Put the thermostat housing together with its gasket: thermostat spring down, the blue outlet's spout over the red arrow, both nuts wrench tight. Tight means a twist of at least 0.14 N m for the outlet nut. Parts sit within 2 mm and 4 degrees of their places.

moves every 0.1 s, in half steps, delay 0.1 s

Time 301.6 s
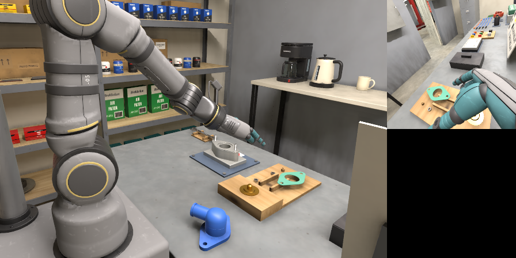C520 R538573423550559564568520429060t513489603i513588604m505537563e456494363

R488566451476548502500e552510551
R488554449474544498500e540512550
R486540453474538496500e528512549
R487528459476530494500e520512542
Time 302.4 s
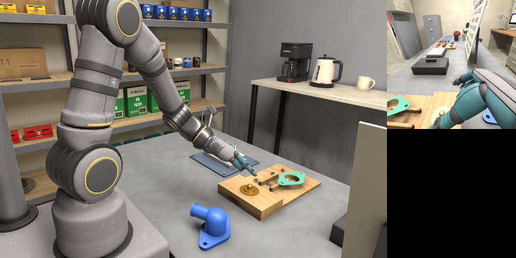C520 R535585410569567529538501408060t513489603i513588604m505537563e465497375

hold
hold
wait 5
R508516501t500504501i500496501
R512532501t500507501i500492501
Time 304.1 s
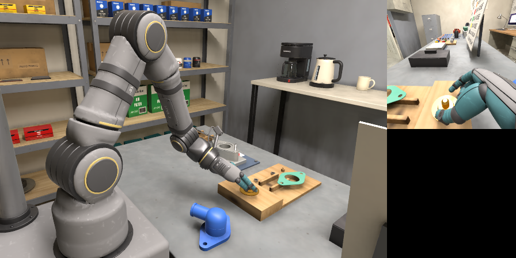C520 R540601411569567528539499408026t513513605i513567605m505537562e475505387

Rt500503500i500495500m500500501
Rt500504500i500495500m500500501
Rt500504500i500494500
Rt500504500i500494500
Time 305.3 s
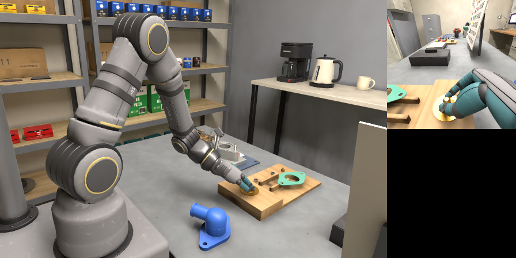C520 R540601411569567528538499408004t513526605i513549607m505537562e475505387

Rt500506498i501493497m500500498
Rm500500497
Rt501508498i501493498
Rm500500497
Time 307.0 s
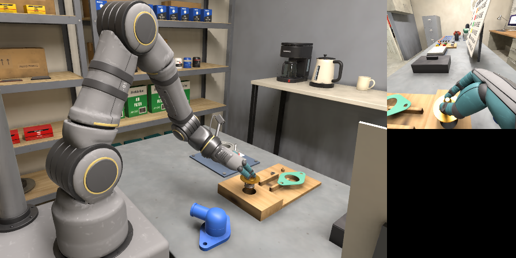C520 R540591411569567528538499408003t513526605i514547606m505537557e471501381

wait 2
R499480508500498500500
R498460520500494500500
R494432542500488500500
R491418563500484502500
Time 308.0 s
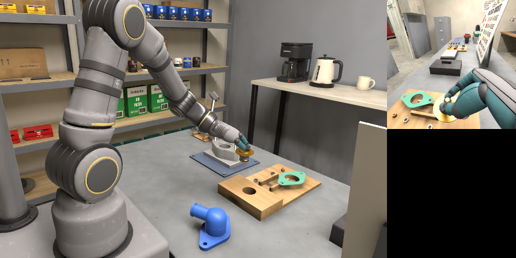C520 R537577430564568537551500414003t513526605i514547606m505537557e467499379

R478496641500476500500t503507499
R478500641500476500500
R478504639500478502500
R478510635500480502500
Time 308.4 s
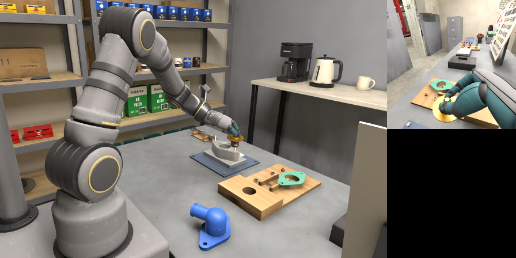C520 R534576453558568544561499421003t514527605i514547606m505537557e470505389

R481528623500482500500t500507498
R483546607
R490560575502492500500
R494566546
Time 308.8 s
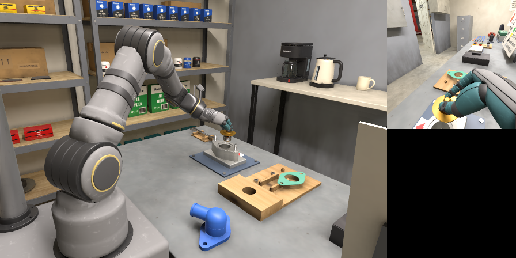C520 R531582472555569548566499425002t514527605i514547606m505537557e473514401

R498562518
R500552504
R500534500
hold
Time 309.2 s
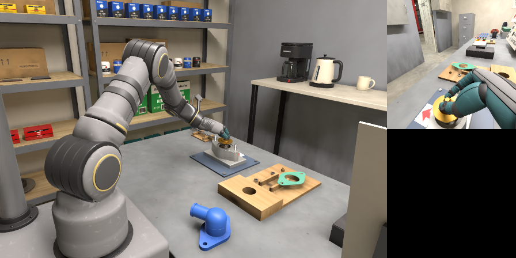C520 R530591474554569549567500426002t514527605i514547606m505537557e474519405

hold
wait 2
R502500498498500500500
R502500498496498498500
R502500498494498497500
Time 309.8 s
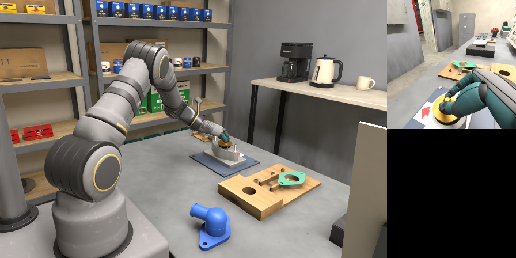C520 R530592474554569548567499426002t514527605i514547606m505537557e474519405

R502502498494500497500
R502504498494500497500
R502508498
R500508498
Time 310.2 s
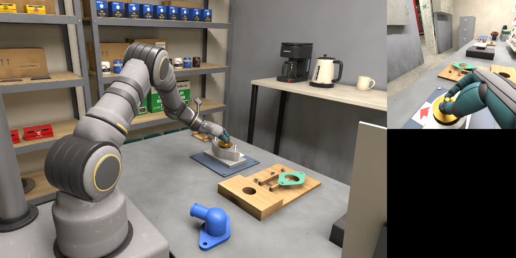C520 R531593474555569547567496426002t514527605i514547606m505537557e474520406

R500510498
R500508498
hold
hold
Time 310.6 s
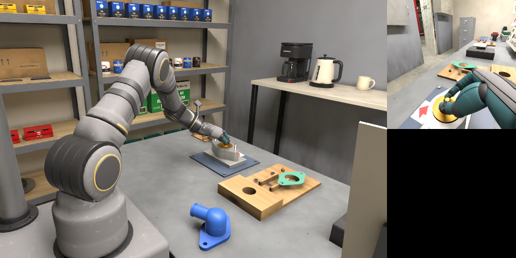C520 R531594474555570546568495426002t514527605i514547606m505537557e474521407

hold
Rt500503499i501496499
Rt500501500i500499500
Rt500499500i500501500
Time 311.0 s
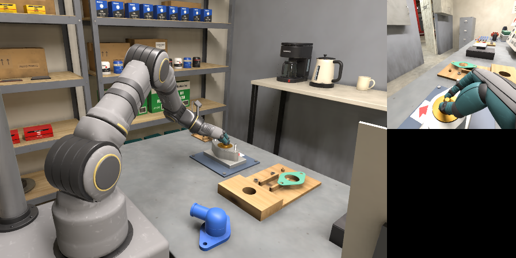C520 R531595474555570546568495426004t514525605i514548606m505537556e474521407

Rt500498500i499502500
Rt500498500i500502500
Rt500497500i499503500
Rt500493499i500510499m500500502
Rt499491499i499512499
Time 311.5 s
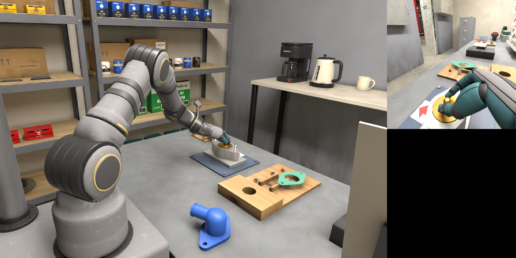C520 R531595474555570546568495426010t514522605i513552606m505537557e474521407

Rt499494499
Rt499498500m500500502
hold
Rm500500504
R496492496m500500502
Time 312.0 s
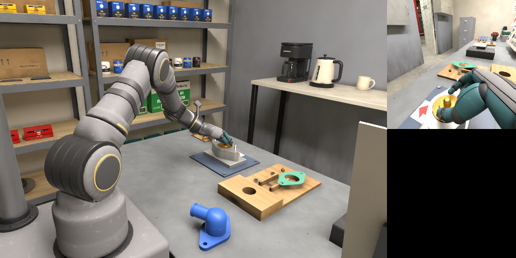C520 R531595474555570546568495426020t513517604i513562605m505536560e474521407

R489476489m500500502
R497460484496500506500t500503500i500498500
R517452483489498513500t501506499i501494499m500500499
R552460480482498523500t500501500i500498500m500500501
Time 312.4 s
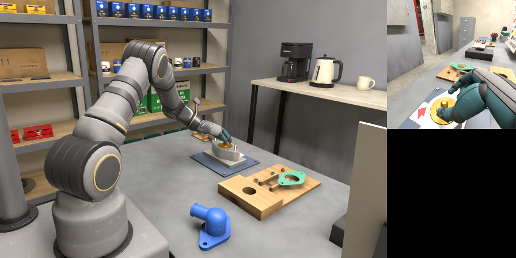C520 R530590472553572545568495427016t513519604i513560605m505536562e474518404

R583476473475496530500t500504499i500496499m500500499
R604494459471494536500t500500501i500500501m500500501
R615502442469494537500t500502500i500498500
R619506426469494537500t500503499i500496499m500500498
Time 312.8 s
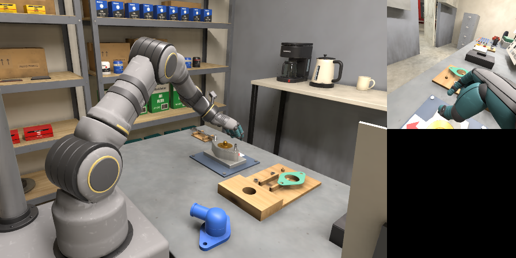C520 R541588468541584536570497429013t513521604i513558605m505536562e479517401

R619506418469494535500t499500500i499500500m500500501
R620508414467492535500t500499500i500501500m500500501
R620508412467492535500
R618510412467492533500
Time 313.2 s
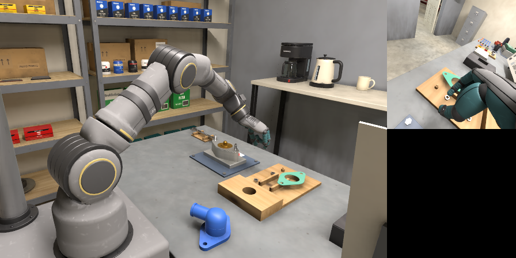C520 R562590453519596519573499432012t513522604i513557605m505536562e492523396

R616512412469494531500
R604516409472494528500
R588524405478494524500
R566526411483496517500
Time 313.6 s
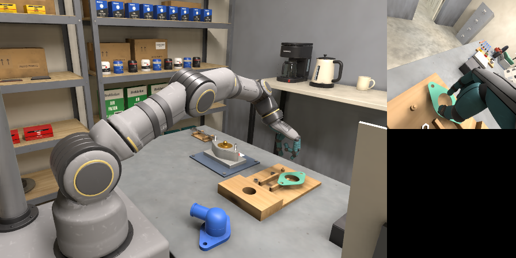C520 R578592438502600503575501434013t513521604i513558605m505536562e502536395

R545524424489498511500
R525518446
hold
hold
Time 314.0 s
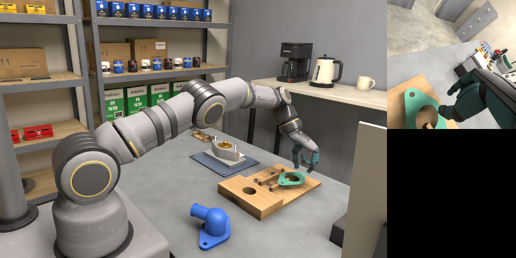C520 R584596427497600499576502435013t513521604i513558605m505536562e505538391

hold
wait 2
Rt500496501i500505501
Rt500488502i499513502
Rt500477501i500522501
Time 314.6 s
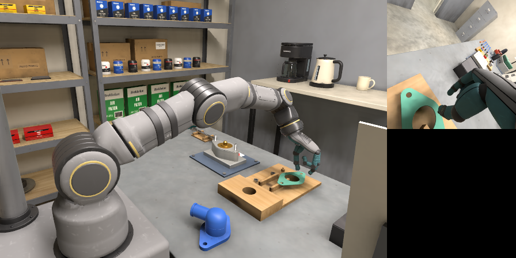C520 R584596427497600499576501435016t513519605i513560606m505536562e505538391

Rt500475499i500522499
Ri500518497
Rt500489497i500510497
Rt500494498
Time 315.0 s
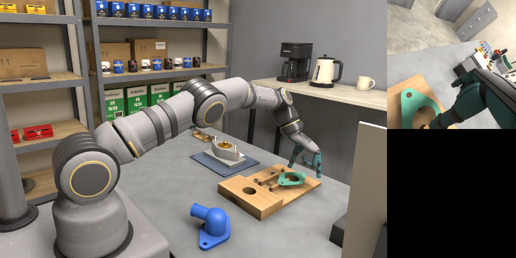C520 R584596427497600499576501435054t513494605i513586605m505536562e505538391

hold
hold
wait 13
R502506498t500508501i500497500
R502514500500498500500t500511498i500492496
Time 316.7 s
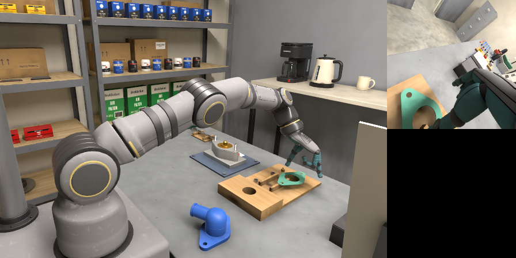C520 R584596427497600499576501435059t513489603i513586605m505536562e505538391

R502520500t500514492i500489491
R500522500t500513487i500491488
R500524500t500511489i500492488
R500528500t501511494i501491494
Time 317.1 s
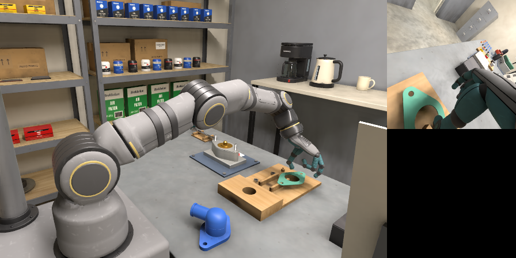C520 R584599427497600499576501435034t513507595i513572596m505536562e506539391

R500534500t501510497i501490497
R500540498t501505499i501495499
R500538498t500503500i501495500
R500530498i501496500
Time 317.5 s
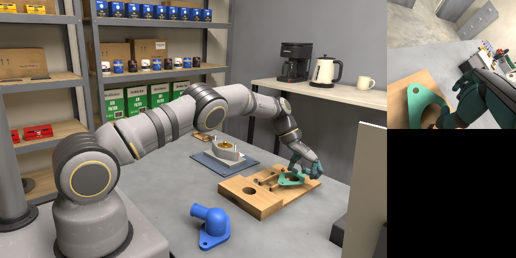C520 R584605427497600498576501435020t514517590i514562591m505536562e506541392

R500518500
Rt500502500i500498500
Rt500500499
Rt500503499i500496499m500500498
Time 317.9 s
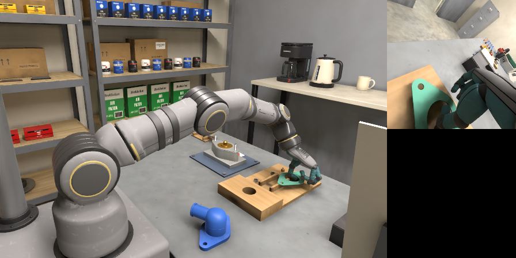C520 R584608427497600499576501435016t514519591i514558591m505536562e506543392

Rt500504500i500497500m500501500
Rt501504500i501495500
Rt501504500i501496500m500500501
Ri501495500
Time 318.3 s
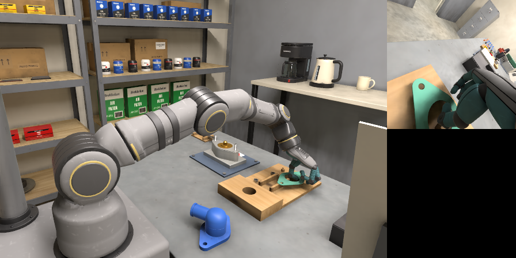C520 R584608427497600499576501435011t514522590i515555591m505537562e506543392

Rt500503500i500496500
Rt500503500i500496500
Rt500503500i500496500
Rt500503500i500495500
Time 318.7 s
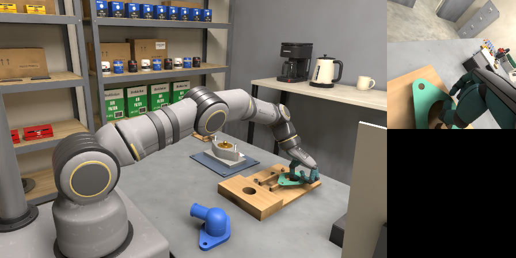C520 R584608427497600499576501435005t515525590i515549591m505537562e506543392

Rt500499500i500499500
Rt500501498i500498498m500500499
Rt500503498i501497497m500500497
hold
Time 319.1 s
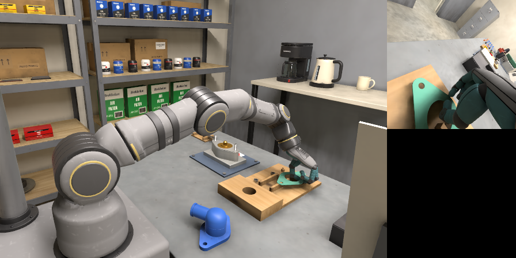C520 R584608427497600499576501435004t515526591i515548592m505536562e506543392

R500498498t501505499i501496499m500500497
R500488498m500500497
R500478498t500504498
R500466500m500500497
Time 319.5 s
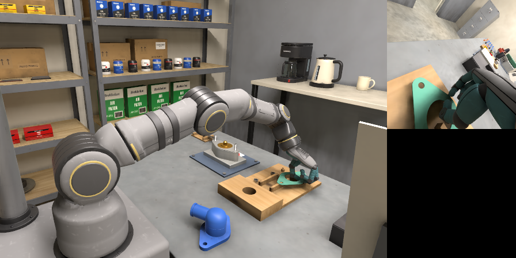C520 R584607427497600499576501435003t515526591i516548592m506537558e506542392

R500462500
R500470500
Ri500496497m500501498
hold
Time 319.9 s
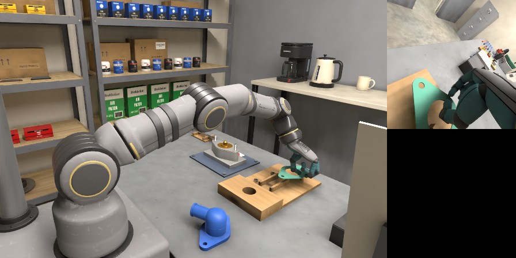C520 R584602427497600499576501435003t515526590i516548592m506537555e506540391

hold
hold
R500478498
R500458500502498500500
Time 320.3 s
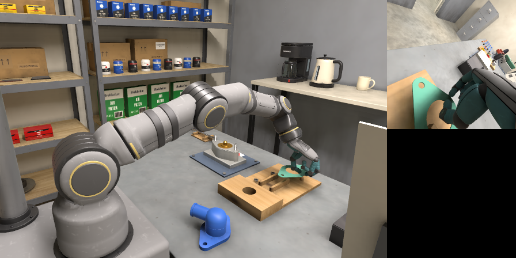C520 R584602427497600499576501435004t515526590i515548592m506538554e506540391

R491436509502490498500e484456497
R480428520500480498500
R467442537500468498500
R456464546500460500500
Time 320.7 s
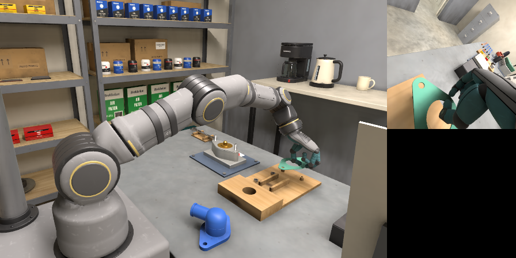C520 R582592429498600499580501440004t515526590i515548592m506538554e503532390

R449486552500454500500
R447496556500450500500
R445498555500450498500
R447498556502450498500
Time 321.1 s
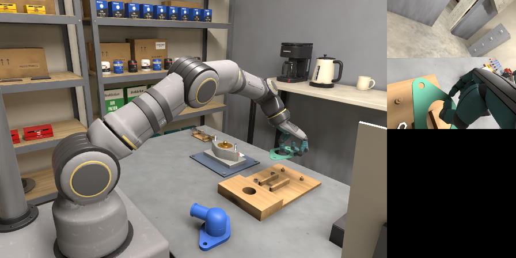C520 R575590438499600498592501462004t515526590i515548592m506538554e499524388

R447498556502450498500
R447498556502450500500
R447498556502450500500
R447498556502450500500
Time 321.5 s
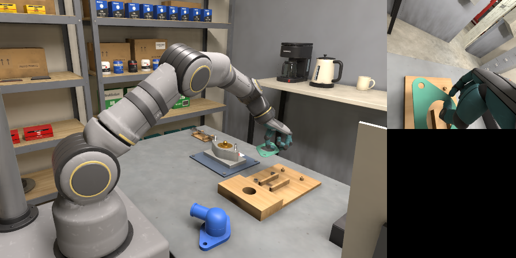C520 R567589446500600499599500485004t515526590i515548592m506538554e496520387

R447496556502450500500
R449498556502450500500
R449498556502450500500
R449498556502450498500
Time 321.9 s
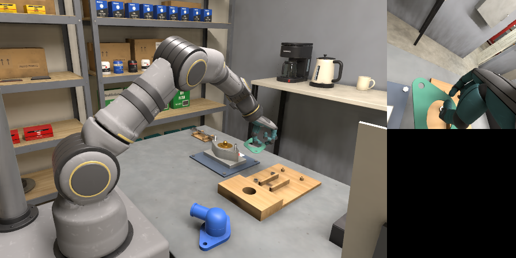C520 R559589455501600499599500513004t515526590i515548592m506538554e494517386

R447498556502450498500
R447498556502450500500
R447498556502450500500
R449498554502450500500
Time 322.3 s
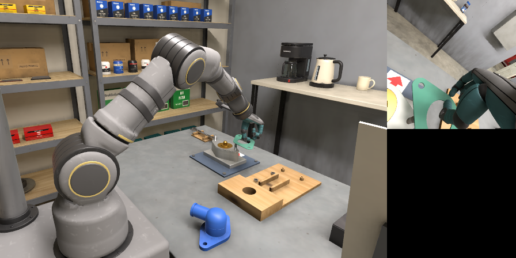C520 R549589465501600500590499543004t515526590i515548592m506538554e494516385

R449498556502450500500
R449498554502450500500
R449498554502452500500
R454500548502456500500
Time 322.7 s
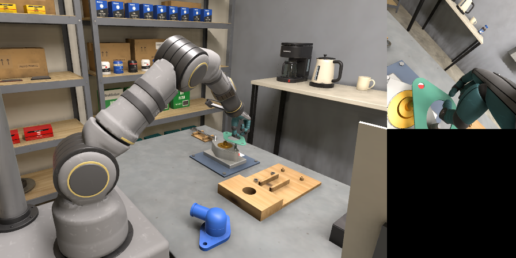C520 R541589474501600501575498566004t515526590i515548592m506538554e496518385

R467506537502468500500
R480514522502478502500
R489514511
hold
